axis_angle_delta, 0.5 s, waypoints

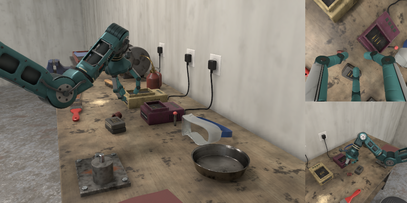R 565 301 117, 30 8 -95, 29 -96 1, 46, tips 0 -31 153, 27 16 152, -27 16 153. Camera 323 -667 393, 32 90 -30, 94 -34 -1

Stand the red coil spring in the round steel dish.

position: -2.2 2.4 -1.6; rotation: -0.04 -0.48 0.87 34.2; gripper: 4.7; thumb: 0.0 0.0 0.0; index: 0.0 0.0 0.0; middle: 0.0 0.0 0.0
